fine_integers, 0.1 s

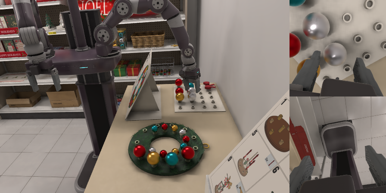R 348 -28 262, 0 0 -100, 0 -100 0, 94. L 60 631 90, 0 13 -99, 67 74 10, 61. Base. Camera 1136 501 616, -88 -12 -46, -9 99 -8
34848,-2802,26172,31395,1,-19,9400,6045,63077,9012,-11069,-28835,-1937,6058,0,0,0

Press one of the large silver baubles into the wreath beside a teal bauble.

34839,-2806,26175,31407,1,-15,9400,6086,63050,8611,-11063,-28843,-1940,6059,1,2,-1
